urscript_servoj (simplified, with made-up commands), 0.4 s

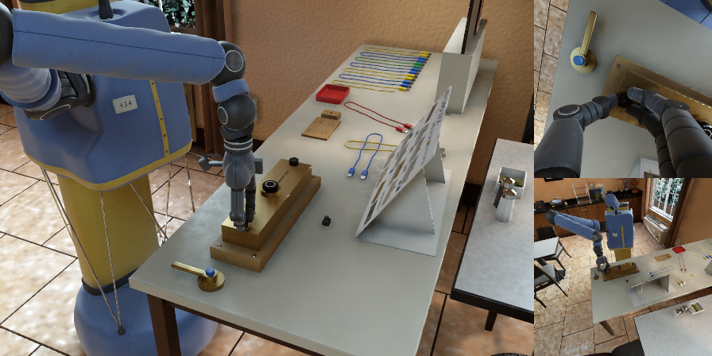R joints 127 31 -119 115 -70 25 44, 684 -128 107, 0 0 -100, -60 80 -1, 13, tips 0 -19 176, 15 16 177, -15 16 178. Torso joints 486. Base. Camera 1393 -814 816, -58 63 -52, 74 67 -1
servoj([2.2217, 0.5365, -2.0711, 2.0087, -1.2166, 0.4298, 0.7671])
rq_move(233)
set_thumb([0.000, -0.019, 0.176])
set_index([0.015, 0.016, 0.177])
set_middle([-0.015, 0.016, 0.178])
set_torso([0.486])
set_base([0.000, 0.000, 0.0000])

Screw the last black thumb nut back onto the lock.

servoj([2.1854, 0.5533, -2.0151, 2.0054, -1.2693, 0.4209, 1.5233])
rq_move(255)
set_thumb([0.000, -0.012, 0.173])
set_index([0.015, 0.013, 0.176])
set_middle([-0.015, 0.010, 0.175])
set_torso([0.485])
set_base([0.000, 0.000, -0.0003])
